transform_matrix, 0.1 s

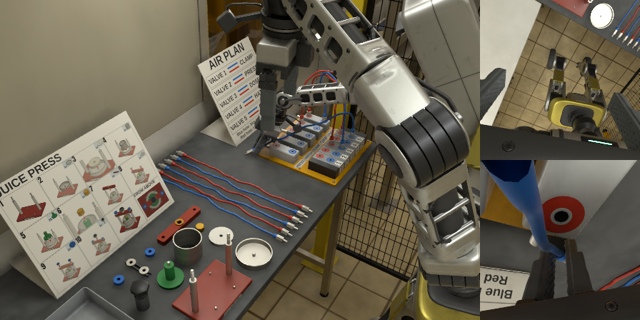R 591 -404 27, 37 17 -91, -40 91 0, 13. L 361 182 563, 0 0 -100, 0 -100 0, 110. Base. Camera 183 828 952, 28 -75 -60, -93 -36 0
right matrix: -0.836 -0.405 0.372 0.591 -0.369 0.914 0.167 -0.404 -0.407 0.003 -0.913 0.027; gripper: 0.013
left matrix: 1.000 0.001 0.001 0.361 0.001 -1.000 0.000 0.182 0.001 0.000 -1.000 0.563; gripper: 0.110
base: 0.000 0.000 0.000

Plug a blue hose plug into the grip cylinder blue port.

right matrix: -0.833 -0.429 0.351 0.587 -0.401 0.903 0.153 -0.404 -0.382 -0.013 -0.924 0.055; gripper: 0.000
